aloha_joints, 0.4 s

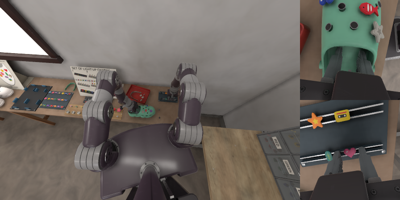R joints 20 59 32 72 -1 16 -1, 444 -329 36, 0 -1 -100, -31 -95 0, 34. L joints -15 68 9 100 -97 -25 4, 376 7 52, -13 -40 -91, -95 30 0, 30. Torso joints 822. Base. Head -13 61. Camera 7 -16 900, 47 -11 -87, -23 -97 0
[-0.262, 1.191, 0.164, 1.751, -1.688, -0.437, 0.077, 0.32, 0.347, 1.027, 0.564, 1.258, -0.014, 0.286, -0.015, 0.36, 0.822, 0.000, 0.000, 0.000, -0.228, 1.063]

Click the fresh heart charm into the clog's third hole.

[-0.263, 1.195, 0.164, 1.747, -1.687, -0.439, 0.076, 0.32, 0.347, 1.058, 0.561, 1.234, -0.013, 0.280, -0.016, 0.36, 0.822, 0.000, 0.000, 0.000, -0.228, 1.063]
